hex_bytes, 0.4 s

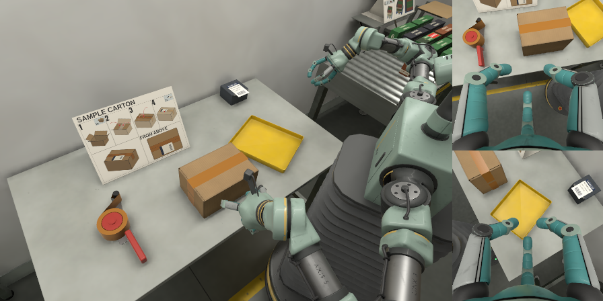R 416 668 1032, -64 76 -8, 27 33 90, 36, tips 0 -26 147, 22 13 147, -22 13 147. L 79 665 400, -29 77 57, 60 -31 74, 62, tips 0 39 146, 33 -19 147, -33 -20 147. Base. Camera 1015, 4 74 67, 100 -6 0

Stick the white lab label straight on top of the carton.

8077C38057F77FE7FABED8008008008008008008008008007F57C57F77F78007F990E8008008008008008008008008008037B581D
